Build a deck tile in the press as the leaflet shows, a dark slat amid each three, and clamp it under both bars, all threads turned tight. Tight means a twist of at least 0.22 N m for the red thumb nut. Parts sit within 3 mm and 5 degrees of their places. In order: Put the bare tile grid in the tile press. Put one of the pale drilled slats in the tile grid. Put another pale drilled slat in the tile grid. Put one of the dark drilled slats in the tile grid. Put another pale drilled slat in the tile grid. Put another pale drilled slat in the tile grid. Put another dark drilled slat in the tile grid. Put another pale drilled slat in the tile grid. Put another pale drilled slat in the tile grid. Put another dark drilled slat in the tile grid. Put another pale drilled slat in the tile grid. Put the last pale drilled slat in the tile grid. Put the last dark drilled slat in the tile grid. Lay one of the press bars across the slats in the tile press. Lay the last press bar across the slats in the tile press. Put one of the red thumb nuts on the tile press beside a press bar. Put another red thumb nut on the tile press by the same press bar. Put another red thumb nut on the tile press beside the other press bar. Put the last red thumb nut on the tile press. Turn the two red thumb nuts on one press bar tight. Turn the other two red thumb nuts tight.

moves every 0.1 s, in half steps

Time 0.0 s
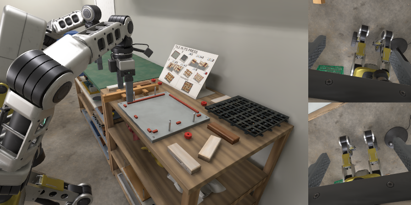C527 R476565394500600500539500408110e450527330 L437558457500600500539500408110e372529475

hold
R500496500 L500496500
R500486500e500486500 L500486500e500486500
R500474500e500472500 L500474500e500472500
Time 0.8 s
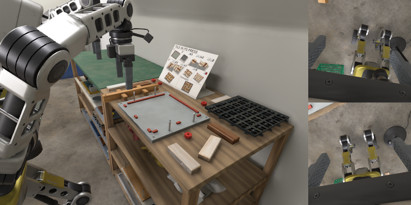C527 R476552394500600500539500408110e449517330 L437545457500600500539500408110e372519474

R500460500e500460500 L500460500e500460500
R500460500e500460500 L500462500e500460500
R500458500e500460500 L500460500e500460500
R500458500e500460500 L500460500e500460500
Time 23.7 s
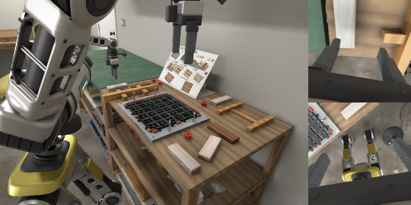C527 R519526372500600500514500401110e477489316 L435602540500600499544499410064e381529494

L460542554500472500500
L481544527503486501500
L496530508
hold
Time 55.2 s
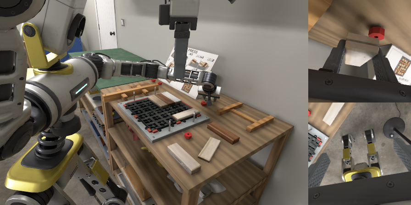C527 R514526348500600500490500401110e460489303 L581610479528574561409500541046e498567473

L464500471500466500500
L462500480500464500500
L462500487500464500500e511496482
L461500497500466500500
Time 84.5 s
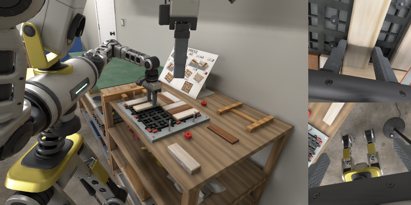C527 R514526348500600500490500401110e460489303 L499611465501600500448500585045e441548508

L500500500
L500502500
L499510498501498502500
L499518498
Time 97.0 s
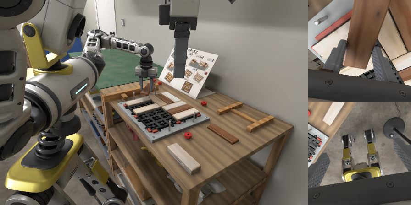C527 R514526348500600500490500401110e460489303 L492600482500600501595500468045e425537505

L525500413498570501500
L526500415498568501500
L526502415500568500500
L524502417500566500500
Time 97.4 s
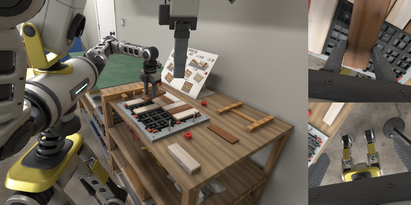C527 R514526348500600500490500401110e460489303 L498600463500600501565501424045e441546508

L524500421500562500500
L520500437500552500500
L513500454498538501500
L507498475498520501500
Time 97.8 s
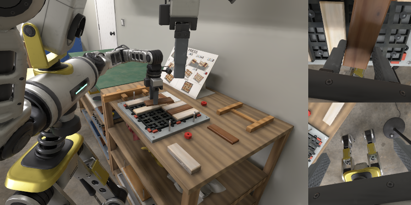C527 R514526348500600500490500401110e460489303 L502600449500600500531500405045e458557505

hold
L500500500
hold
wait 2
B500500505
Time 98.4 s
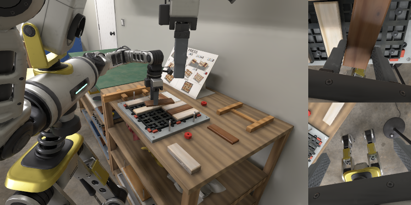C527 R514526348500600500490500401110e460489303 L502600448500600500529500404045e459557504

B500500518
R501500502 B500500536
L499500503 B500500551
B500500560
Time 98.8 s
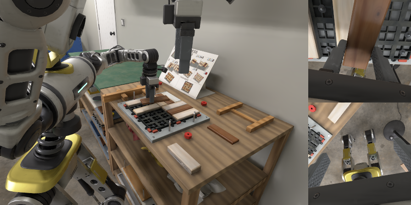C527 R517526357500600500499500400110e467489308 L495600456500600500538500407045e446557508

R499500503 B500500560
B500500552
B500500539
R501500497 B500500521
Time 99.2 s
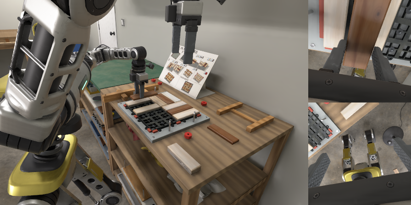C527 R519526374500600500515500401110e478489317 L482600467500600500552500415045e425557510

hold
R501500496 L501500497
hold
hold
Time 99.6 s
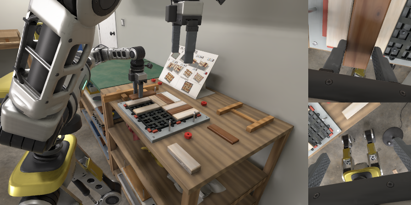C527 R519526374500600500516500401110e478489317 L481600467500600500553500415045e425557511

hold
L498522501
L496544501
L496550501
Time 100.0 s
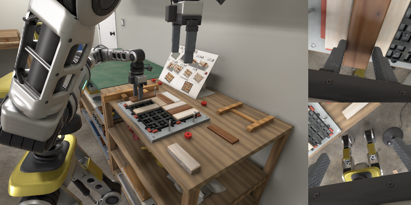C527 R519526374500600500516500401110e478489317 L481603467500600500553500415045e423558511

L497542499
L497524499
L500508500
hold
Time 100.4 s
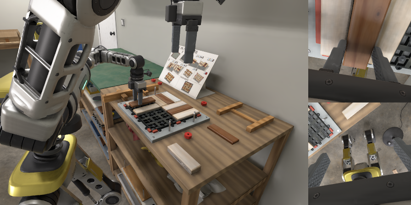C527 R519526374500600500516500401110e478489317 L480611468500600500553500415045e423558510

L500500500
hold
L500506500
L502514499
L502516499499500498500
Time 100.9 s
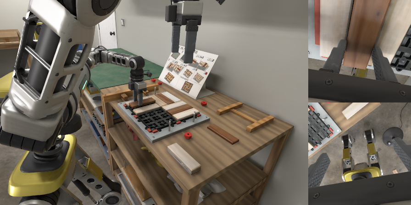C527 R519526374500600500516500401110e478489317 L480612468500600500553500415045e423559510

L500514500
L500510500
L500508500500500500510
L500504500500500500509
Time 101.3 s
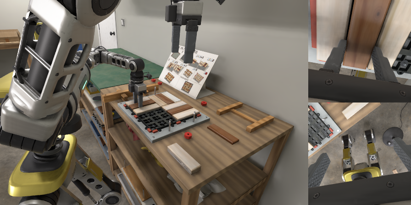C527 R519526374500600500516500401110e478489317 L481615467500600500553500415045e422559510

hold
hold
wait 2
L504474499500502500500
L511448496500506500510
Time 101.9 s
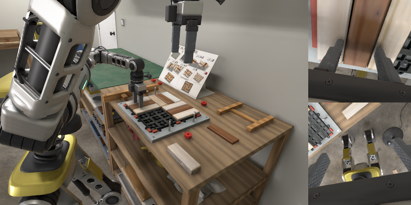C527 R519526374500600500516500401110e478489317 L481613467501600500552500415054e423559510

L538434486500516500500
L564434476501528502500
L584456468501538502500e614534475
L592480465500542500500e608516469
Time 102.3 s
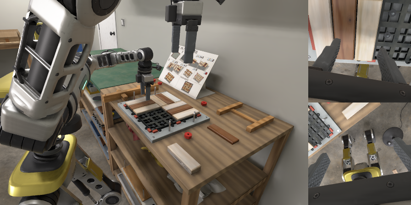C527 R519526374500600500516500401110e478489317 L493600463500600500535500406064e440564507

L577494472502536499500e578496476
L555500481501524497500e549490483
L528502489499512498500e524492490
hold
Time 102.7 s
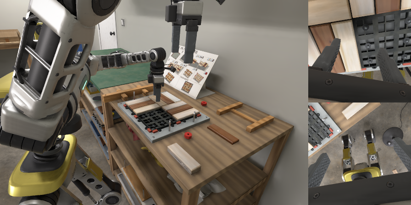C527 R519526374500600500516500401110e478489317 L506599458500600500516500401064e452563503

hold
hold
L500500500500500500500 B500500498
B500500492
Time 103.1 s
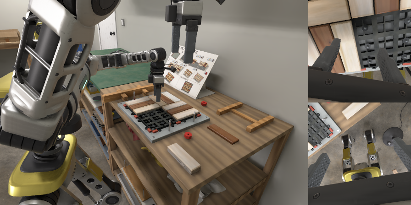C527 R519526374500600500516500401110e478489317 L506599458500600500516500401064e453563503

B500500484
B500500475
B500500467
R499500498 B500500459
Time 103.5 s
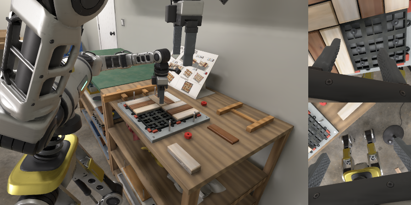C527 R518526367500600500509500400110e474489313 L511599452500600500509500400064e461563500

B500500452
B500500445
L501500497 B500500439
R499500498 B500500434
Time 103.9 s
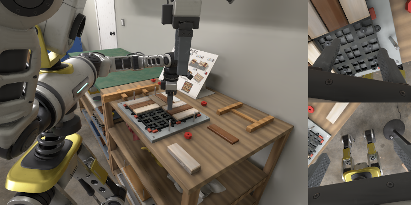C527 R515526351500600500492500400110e462489304 L522599435500600500492500400064e481563492

B500500429
B500500425
B500500422
B500500420
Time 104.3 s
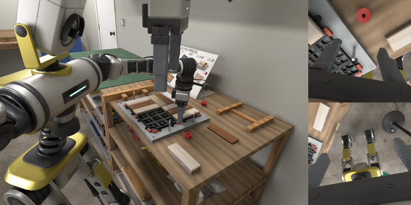C527 R506526329500600500470500405110e444489296 L532599410500600500470500405064e504563475

B500500419
B500500418
B500500419
B500500420
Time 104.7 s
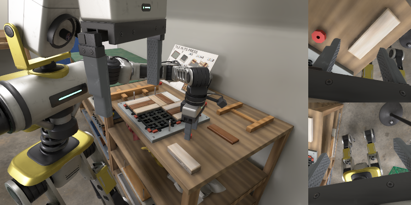C527 R491526309500600500448500415110e423489293 L536599381500600500447500415064e525563450

R500500500 B500500423
B500500426
B500500431
B500500436
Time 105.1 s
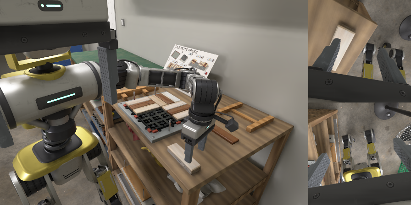C527 R475526296500600500432500427110e403489294 L534599358500600500431500427064e539563424

B500500441
B500500447
B500500454
L501500502 B500500462
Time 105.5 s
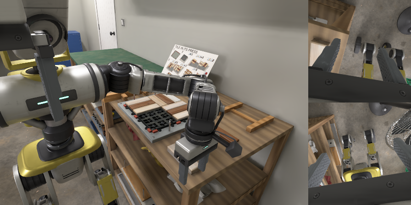C527 R458526287500600500419500441110e389489297 L528599336500600500419500442064e544563404

R503500501 B500500470
B500500478
B500500486
L503500501 B499500494
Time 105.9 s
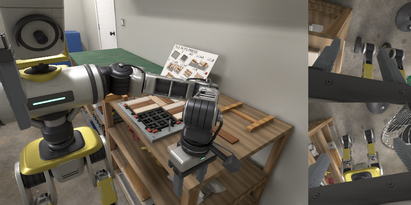C527 R452526284500600500415500447110e383489300 L525599329500600500415500447064e546563395

B492500499
B478500501
R499498504 B462500500
B451500499
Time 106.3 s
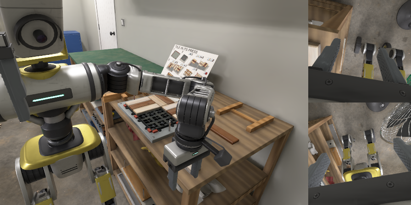C527 R448527291500600500415500448110e379489307 L520600336500600500415500448064e541563403

B445500499
B444500500
B447500500
B456500500
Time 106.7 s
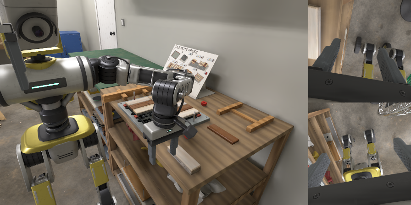C527 R434526312500600500415500448110e366489328 L507599357500600500415500448064e529563423

B470500500
L501502497 B486500500
B498500505
B502500519
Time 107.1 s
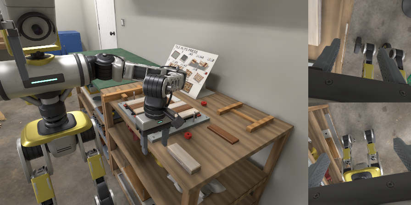C527 R430526320500600500415500447110e362489335 L503599364500600500415500447064e524563431

B501500535
L501500504 B500500550
R501498504 B500500560
L501500502 B500500567
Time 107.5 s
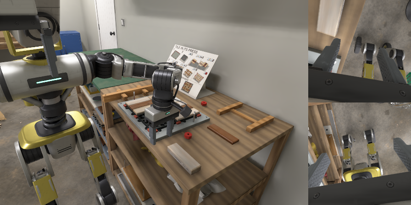C527 R444526325500600500423500436110e374489330 L509599379500600500423500436064e521563448

B499500568
B499500564
R500500500 B500500556
L499500498 B500500544
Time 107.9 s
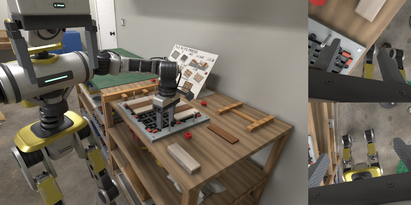C527 R460526336500600500437500422110e391489328 L514599402500600500437500422064e512563472

R499502498 B500500529
L499500498 B500500513
R497500497 L499500496
hold
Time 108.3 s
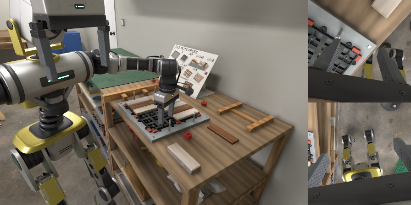C527 R464526339500600500441500419110e395489327 L514599408500600500441500419064e509563478

hold
hold
L511502480500510500500
L522502456500520500500
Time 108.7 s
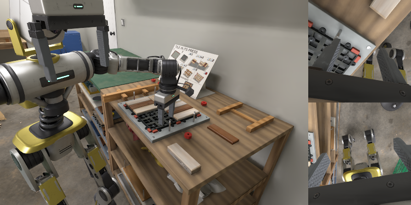C527 R464526339500600500441500419110e395489327 L515599406500600500439500421064e509563476

L532506434500530500500e519490440
L538510421500536500500e519486425
L540520420500538500500
L536532428500534500500
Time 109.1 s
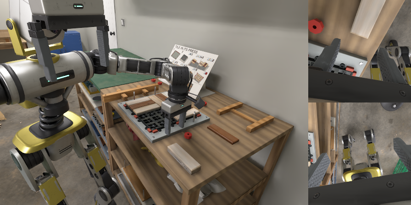C527 R464526339500600500441500419110e395489327 L523602390499600500421500439064e513562460

L525538452499522498500
L511536476499510498500
L504524492
L499510498498502501500
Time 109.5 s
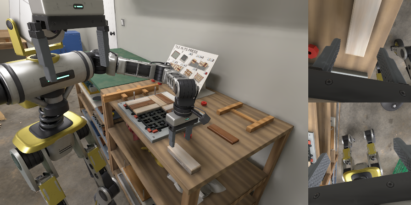C527 R464526339500600500441500419110e395489327 L526609384500600501415500447064e513565453

hold
hold
L501524504499500498496
L502548506
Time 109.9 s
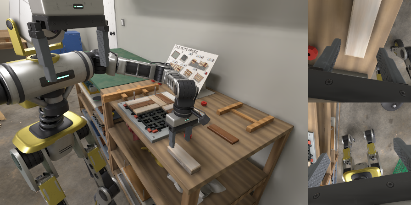C527 R464526339500600500441500419110e395489327 L526610384500600500415500448063e513566454

L501552504
L501542502
L498524501
L500508500
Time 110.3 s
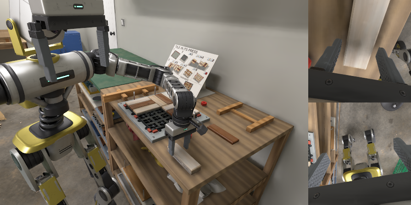C527 R464526339500600500441500419110e395489327 L526620384500600500415500448060e512570455

hold
L500500500502500499476
hold
hold
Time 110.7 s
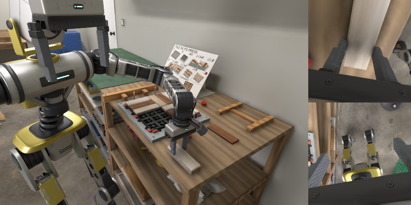C527 R464526339500600500441500419110e395489327 L526620384501600500415501448045e512570455

hold
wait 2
L500472500
L499442503500504500500
L493418511498522501500
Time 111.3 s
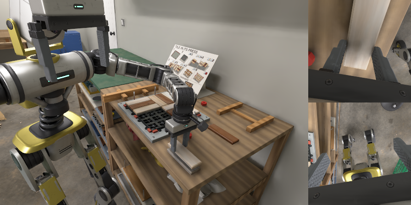C527 R464526339500600500441500419110e395489327 L526614385501600500414501449045e512567455

L486414521500544500500e507458521
L482434529501558502500
L480462531501566502500
L480484531500568500500
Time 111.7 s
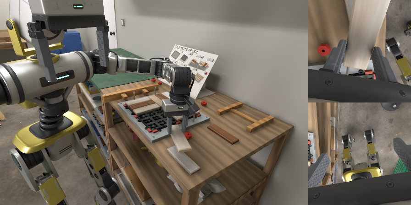C527 R464526339500600500441500419110e395489327 L523601389500600500402500480045e513561460

L478492532500570500500
L479498534502570499500
L479500534502570499500
L479502534501570502500
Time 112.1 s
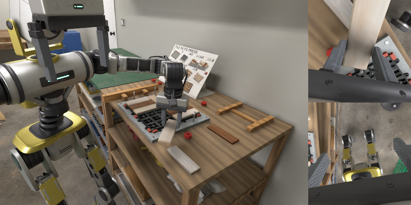C527 R464526339500600500441500419110e395489327 L518599397501600500408501539045e512561467

L479500534501568502500
L481500533500568500500
L479500534500570500500e490488536
L478500532500570500500e490488535
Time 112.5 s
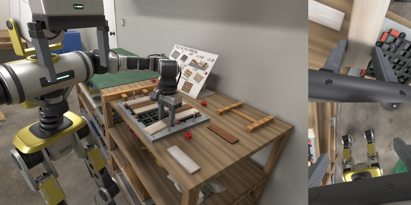C527 R464527339500600500441500419110e395489327 L513599405500600500440500580045e510560475

L480498531500570500500
L479500534500570500500
L479500534500570500500
L479500534501570502500
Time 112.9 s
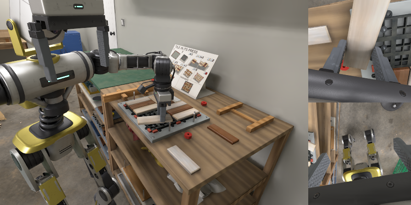C527 R464526339500600500441500419110e395489327 L509599412501600500488500599045e507559483

L479500534503570501500
L478500532500570500500
L480500531500568500500
L481504533500568500500
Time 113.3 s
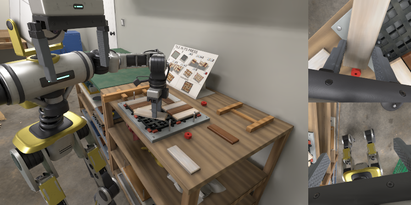C527 R464526339500600500441500419110e395489327 L505599418500600500534500594045e503558490

L479510534500570500500
L478522532501568502500
L482534529501560502500
L489544520500542500500
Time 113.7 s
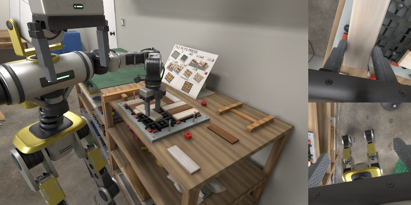C527 R464526339500600500441500419110e395489327 L500604426500600500579500562045e498557498

L495546510500522500500
L497530505500508500500
hold
hold
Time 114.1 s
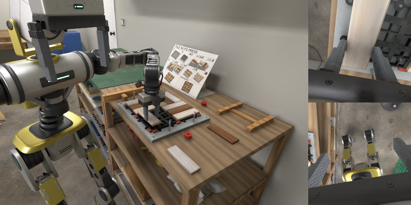C527 R464526339500600500441500419110e395489327 L499610428500600500585500553045e496558500

hold
L500500500
hold
L500508500502502499500
L500518500502504499500
